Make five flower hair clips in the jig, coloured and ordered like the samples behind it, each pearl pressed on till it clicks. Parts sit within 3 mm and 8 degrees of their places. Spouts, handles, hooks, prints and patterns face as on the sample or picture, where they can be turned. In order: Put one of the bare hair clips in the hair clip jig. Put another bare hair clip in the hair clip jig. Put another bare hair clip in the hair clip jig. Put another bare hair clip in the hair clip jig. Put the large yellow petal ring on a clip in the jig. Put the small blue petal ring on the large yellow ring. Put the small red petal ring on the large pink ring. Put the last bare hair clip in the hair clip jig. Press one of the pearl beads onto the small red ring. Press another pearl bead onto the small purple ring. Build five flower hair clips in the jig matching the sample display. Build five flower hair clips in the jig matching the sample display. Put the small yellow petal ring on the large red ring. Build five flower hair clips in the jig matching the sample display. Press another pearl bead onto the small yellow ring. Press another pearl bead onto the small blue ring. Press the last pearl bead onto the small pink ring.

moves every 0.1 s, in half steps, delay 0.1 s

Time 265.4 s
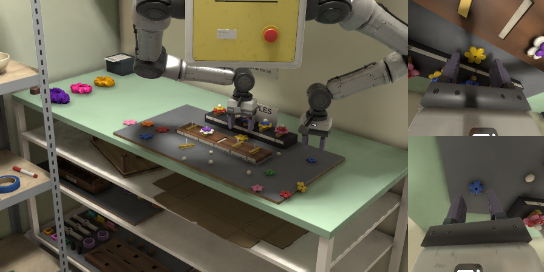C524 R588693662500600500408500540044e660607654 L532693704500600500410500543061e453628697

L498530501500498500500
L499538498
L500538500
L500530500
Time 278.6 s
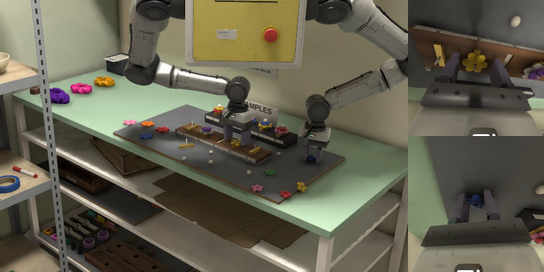C524 R588700662500600500408500539032e657611654 L526691680501600500426501567061e446631692

R455438514500494500500e490496532 L441458542501516502500
R429452523500490500500 L419478555501520502500
R413470526500488500500 L411500558498524501500
R405482526498488501497 L408510560498524501500
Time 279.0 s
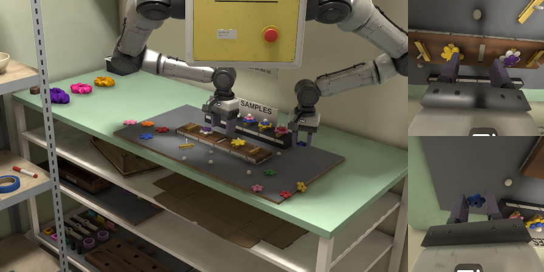C524 R574689667500600500405500532035e651614663 L510686690500600500437500578061e431620697

R405484529500486500500e424542567 L407510563500524500500
R406484531500486500500e418536568 L410510563500524500500
R403486530500486500500e413532561 L409510562500524500500
R405486529500488500500e412528555 L409510562500524500500
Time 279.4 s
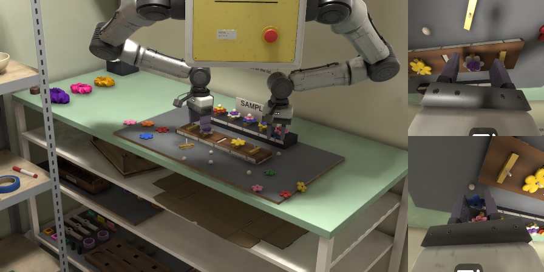C524 R553686673500600500402500522033e633623677 L490688704500600500453500588061e415610695

R407486528500488500500e411522551 L411510561500524500500
R409484529500488500500e413516545 L411510561500524500500
R416486524500488500500e418510539 L409510562500524500500
R438490518500490500500 L409512562500526500500
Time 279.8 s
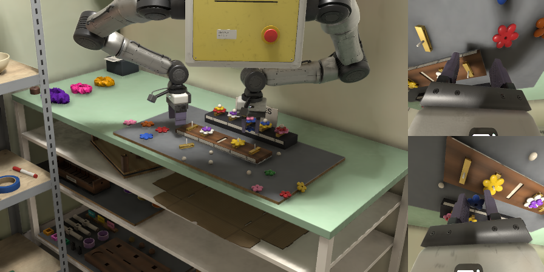C524 R533683679500600500401500513033e614626688 L470691718500600499469501595061e405601692

R464494511 L411510561502526499500
R484498505500498500500 L412510560502524499500e480474494
R494500501 L411510561500524500500
L408510565501526502500
